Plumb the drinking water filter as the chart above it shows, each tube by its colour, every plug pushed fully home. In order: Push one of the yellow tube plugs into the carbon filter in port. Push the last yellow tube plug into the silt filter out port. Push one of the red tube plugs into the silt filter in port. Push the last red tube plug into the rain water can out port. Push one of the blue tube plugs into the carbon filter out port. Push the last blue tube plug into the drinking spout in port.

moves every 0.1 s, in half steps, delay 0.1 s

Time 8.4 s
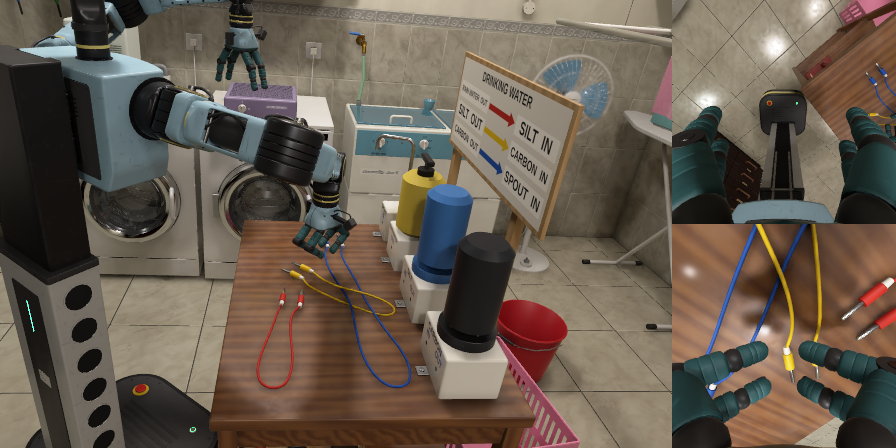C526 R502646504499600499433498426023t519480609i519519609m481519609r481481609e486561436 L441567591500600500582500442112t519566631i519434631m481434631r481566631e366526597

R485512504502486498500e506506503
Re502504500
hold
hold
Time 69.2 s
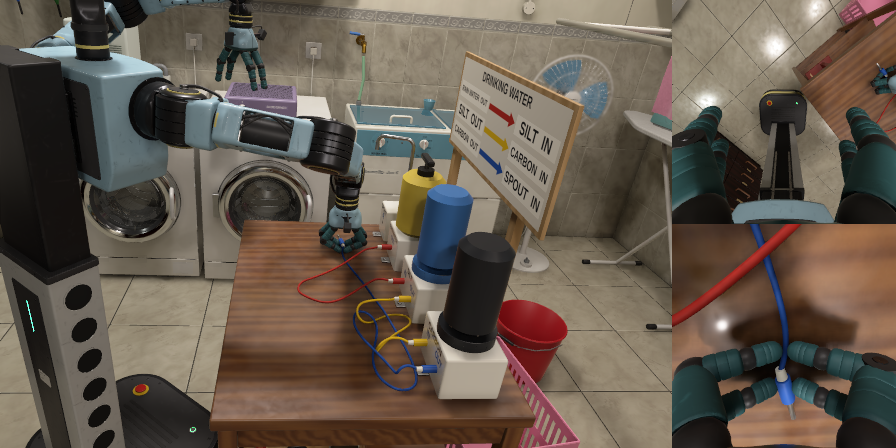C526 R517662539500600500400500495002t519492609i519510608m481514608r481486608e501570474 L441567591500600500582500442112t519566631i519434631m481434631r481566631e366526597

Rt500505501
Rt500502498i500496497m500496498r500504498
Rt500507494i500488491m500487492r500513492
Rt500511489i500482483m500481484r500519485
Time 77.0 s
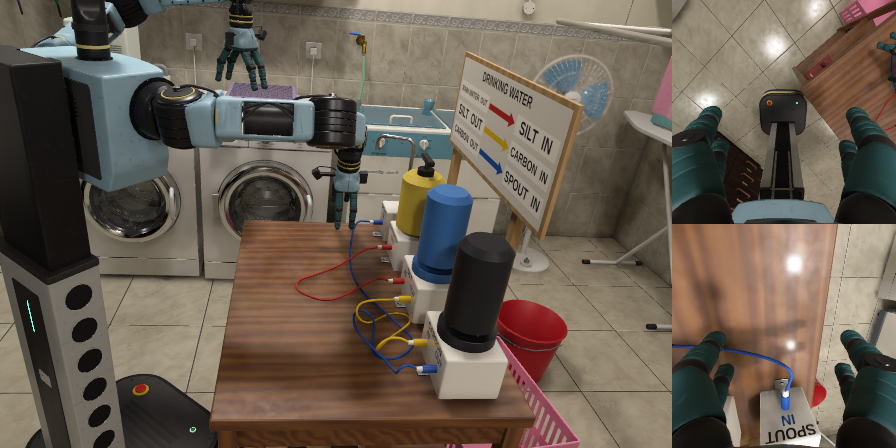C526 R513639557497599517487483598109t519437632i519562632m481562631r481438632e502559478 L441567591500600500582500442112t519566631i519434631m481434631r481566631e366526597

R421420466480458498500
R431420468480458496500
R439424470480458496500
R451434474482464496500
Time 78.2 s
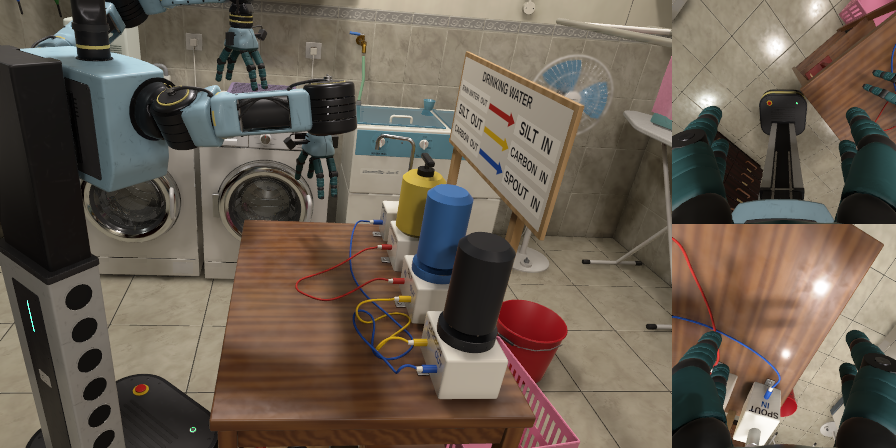C526 R496619549499600499451500587112t519434631i519566631m481566631r481434631e501551474 L441567591500600500582500442112t519566631i519434631m481434631r481566631e366526597

hold
hold
hold
hold
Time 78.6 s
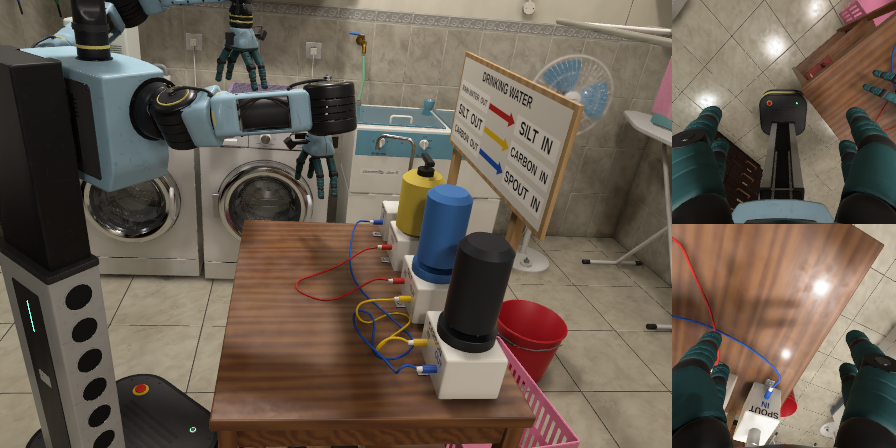C526 R496619549499600499451501587112t519434631i519566631m481566631r481434631e501551474 L441567591500600500582500442112t519566631i519434631m481434631r481566631e366526597

done
